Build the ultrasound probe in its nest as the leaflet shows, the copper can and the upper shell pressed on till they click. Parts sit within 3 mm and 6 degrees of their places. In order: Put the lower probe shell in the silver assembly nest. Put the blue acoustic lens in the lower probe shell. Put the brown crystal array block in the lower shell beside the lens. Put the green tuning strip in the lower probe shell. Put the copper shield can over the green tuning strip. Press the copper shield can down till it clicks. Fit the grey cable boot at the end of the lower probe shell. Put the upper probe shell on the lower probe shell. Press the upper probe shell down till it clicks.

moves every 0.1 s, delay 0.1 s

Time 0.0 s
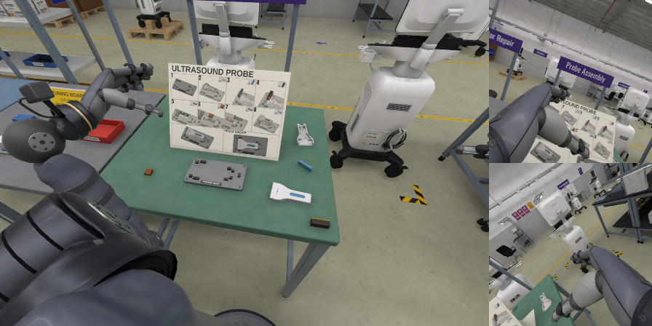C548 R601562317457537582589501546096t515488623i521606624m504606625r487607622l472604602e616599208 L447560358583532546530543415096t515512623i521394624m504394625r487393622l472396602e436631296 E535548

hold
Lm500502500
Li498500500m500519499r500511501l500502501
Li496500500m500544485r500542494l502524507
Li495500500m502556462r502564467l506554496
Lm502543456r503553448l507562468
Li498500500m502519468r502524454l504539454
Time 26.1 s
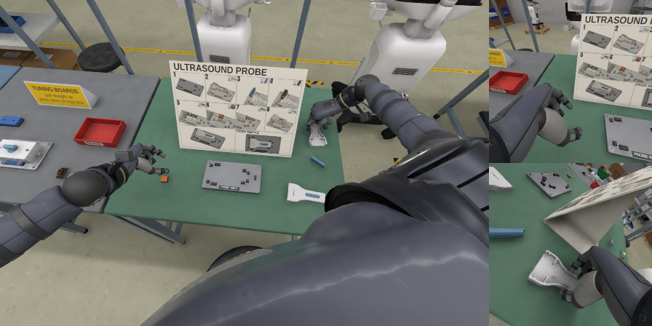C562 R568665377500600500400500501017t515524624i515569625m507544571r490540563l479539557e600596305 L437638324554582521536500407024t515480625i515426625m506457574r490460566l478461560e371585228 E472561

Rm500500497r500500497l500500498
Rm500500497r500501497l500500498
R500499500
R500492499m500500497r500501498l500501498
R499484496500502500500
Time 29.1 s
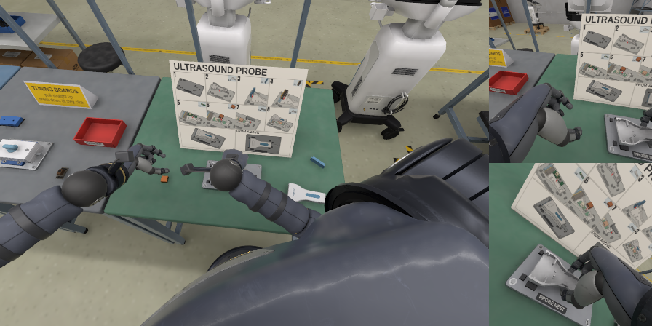C562 R486658326500600500511500599018t515524624i515569625m507545563r490542556l478541551e553633267 L437638324554582521536500407024t515480625i515426625m506457574r490460566l478461560e372585228 E472561

hold
hold
R501502501501500502500e506499502
R501504502501500503500e510498505
R501505501e509498508
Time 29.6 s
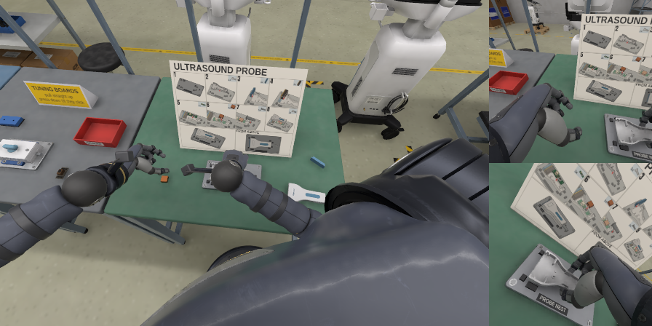C562 R486659327498600501511499599018t515524624i515569625m507545563r490542556l478541551e554633267 L437638324554582521536500407024t515480625i515426625m506457574r490460566l478461560e372585228 E472561

R500504500500500501500e506499508
R500504500e504499504
R500504500e502500501
R500504500e501500500
R500504500
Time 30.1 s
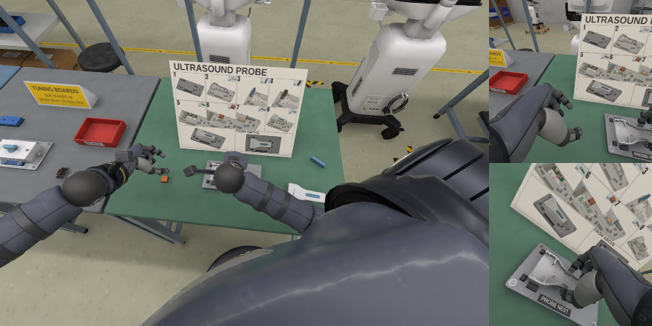C562 R486661327497600501511499599018t515524624i515569625m507545563r490542556l478541551e557632270 L437638324554582521536500407024t515480625i515426625m506457574r490460566l478461560e372585228 E472561

hold
hold
hold
Rt501506499i501494499
Rt500501500i500499500
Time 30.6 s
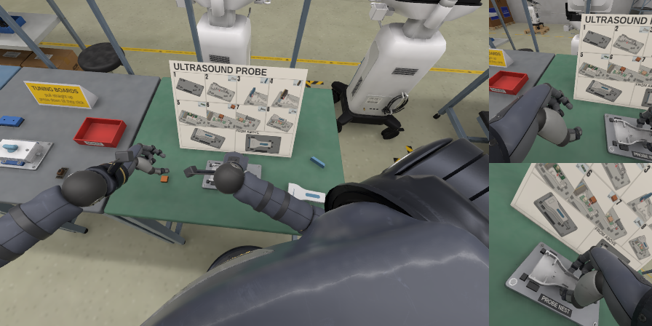C562 R486662327497600501511499599018t515524624i515569625m507545563r490542556l478541551e557633270 L437638324554582521536500407024t515480625i515426625m506457574r490460566l478461560e372585228 E472561

Rt500498500i500501500
Rt500497500i500503500
Rt500497500i500503500
hold
Rt500498500i500502500m500499504r500500503l500499501
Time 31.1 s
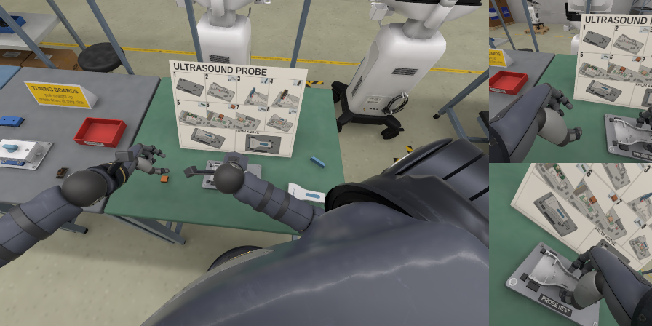C562 R486662327497600501511499599023t515521624i515573625m507545563r490542556l478541551e557633270 L437638324554582521536500407024t515480625i515426625m506457574r490460566l478461560e371585228 E472561

Rm500499506r500499504l501498505
Rr501497504l500499504
Rm500500506r500499505l500499503
Rm499500506l500500502
Rr500500504
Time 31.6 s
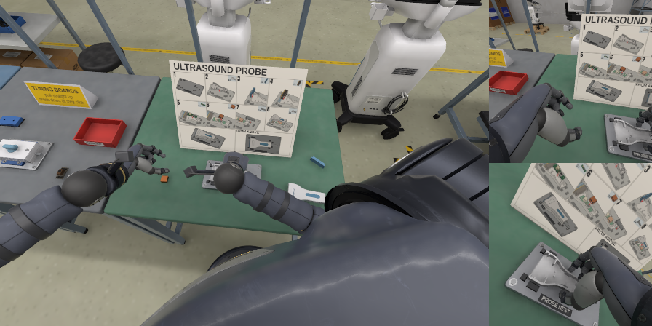C562 R486662327497600501511499599025t515519624i515574625m507544570r490540562l478540556e557633270 L437638324554582521536500407024t515480625i515426625m506457574r490460566l478461560e371585228 E472561

Rr500500502l501500502
Rm500500501r500500502
Rr500500502l501500502
R501496500
R501489500
R502483500500501500500t500505500i500495500l500500501
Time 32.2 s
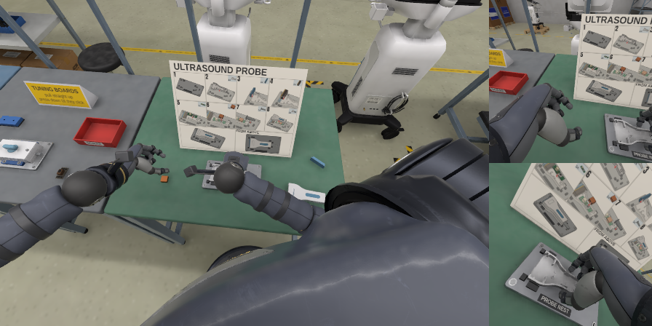C562 R486660327497600501511499599025t515519624i515575625m506543574r490540566l479539559e557633270 L437638324554582521536500407024t515480625i515426625m506457574r490460566l478461560e372585228 E472561

R506480500500502501500
R516481502500503503500i500495500
R530483503501506506500t500504500i500496500
R545487505502509508500i500495499r500500499e540491486
R555491505502511510500t500501500i500498500r500500499e551485480
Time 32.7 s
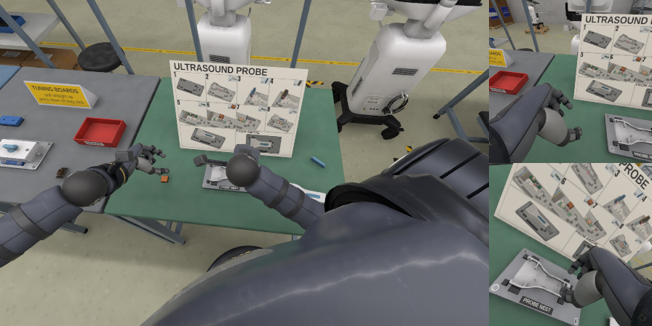C562 R496651328491600502518499598016t515525624i515569625m506543574r490540566l479539559e562632268 L437638324554582521536500407024t515480625i515426625m506457574r490460566l478461560e372585228 E472561

R560494506503512511500t500502499i500496499e556479473
R562496506503513511500t501507498i501492498m500500498r500500498l500500498e556473468
R562499506504513511500t500502500i500498500m500500501r500500501l501500500e553467464
R561501506505513511500t500505499i500496499m500500499r500500499l501500499e547462460
R561503505505513510500t499496501i499505501m500500501r500500501l500500501
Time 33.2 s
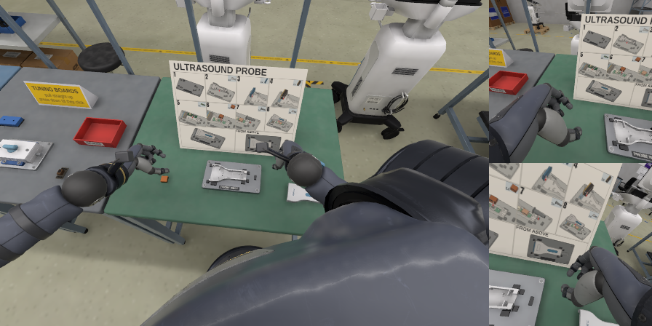C562 R527649331472595512540500592009t516530623i516563624m506543573r490540565l479539559e590619253 L437638324554582521536500407024t515480625i515426625m506457574r490460566l478461560e371585228 E472561

R562504505506513510500
R560506505506513510500m500500501
R557507505506512509500e509471466
R550508505506511507500e503480474
R541509504505509505500e499488480
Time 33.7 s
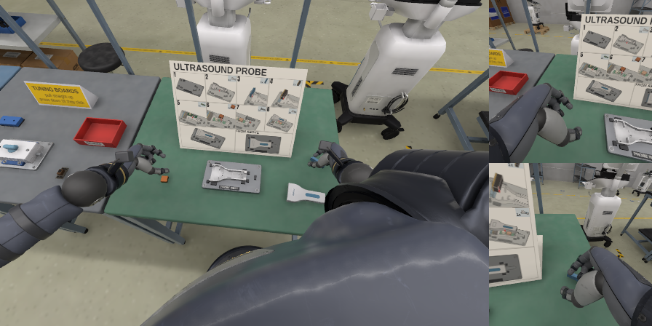C562 R558651335460587529559500581014t515526624i515567625m506543574r490540566l478539559e603600233 L437638325554582521536500407024t515480625i515426625m506457574r490460566l478461560e371585228 E472561

R529510502504507504500e496495486
R518510501503504503500e495500491
R510507501
R504503500500501500500
hold
